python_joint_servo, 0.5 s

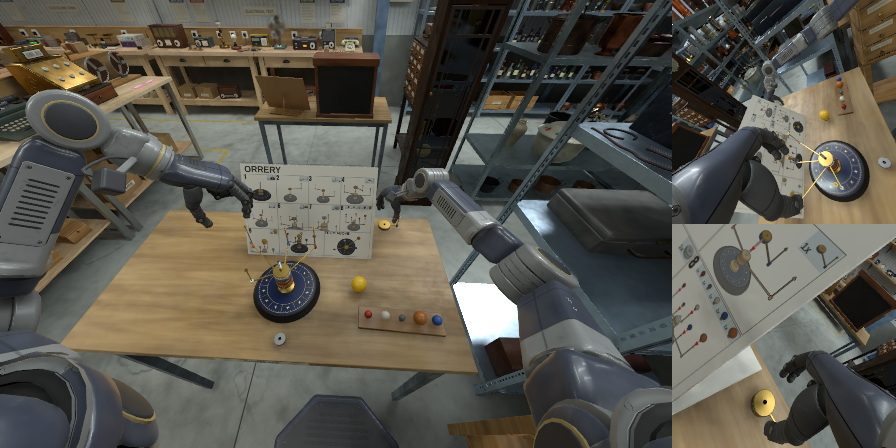R joints 22 70 -69 42 70 -53 -16, 707 -156 925, -1 0 -100, 87 49 -1, 63, tips 15 8 125, 24 85 126, 7 86 125, -10 40 66, -22 39 59. L joints 64 80 -51 99 102 -96 -24, 433 242 1162, 1 0 -100, -49 87 0, 58, tips 15 -10 125, 24 -83 125, 6 -84 126, -10 -40 66, -21 -39 60. Torso joints 622. Base. Camera 115 4 1484, 69 3 -73, 4 -100 0
right.servo_j([0.381, 1.220, -1.202, 0.742, 1.230, -0.921, -0.273])
right.gripper.move(0.063)
right.move_thumb(0.015, 0.008, 0.125)
right.move_index(0.024, 0.085, 0.126)
right.move_middle(0.007, 0.086, 0.125)
right.move_ring(-0.010, 0.040, 0.066)
right.move_little(-0.022, 0.039, 0.059)
left.servo_j([1.115, 1.399, -0.897, 1.735, 1.785, -1.671, -0.411])
left.gripper.move(0.058)
left.move_thumb(0.015, -0.010, 0.125)
left.move_index(0.024, -0.083, 0.125)
left.move_middle(0.006, -0.084, 0.126)
left.move_ring(-0.010, -0.040, 0.066)
left.move_little(-0.021, -0.039, 0.060)
torso.move(0.622)
base.move(0.000, 0.000, 0.000)

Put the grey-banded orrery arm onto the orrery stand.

right.servo_j([0.378, 1.211, -1.201, 0.736, 1.226, -0.912, -0.277])
right.move_thumb(0.015, 0.007, 0.125)
right.move_index(0.024, 0.086, 0.126)
right.move_ring(-0.010, 0.040, 0.065)
left.gripper.move(0.059)
left.move_thumb(0.015, -0.010, 0.124)
